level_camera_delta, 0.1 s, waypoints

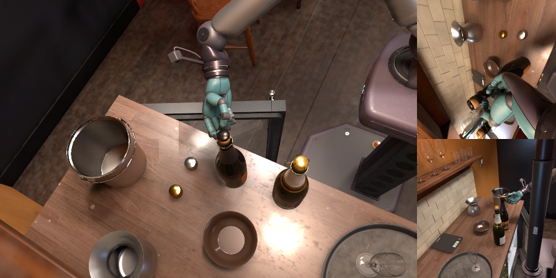R -59 654 285, 36 -16 -92, -38 87 -30, 6, tips 18 32 107, 18 62 108, 6 44 74, -10 40 66, -21 39 60. Camera 1855, -13 92 38, 99 14 0

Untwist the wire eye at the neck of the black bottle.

R500500497509500476499t500500500i500500500m500500500r500500500l500500500
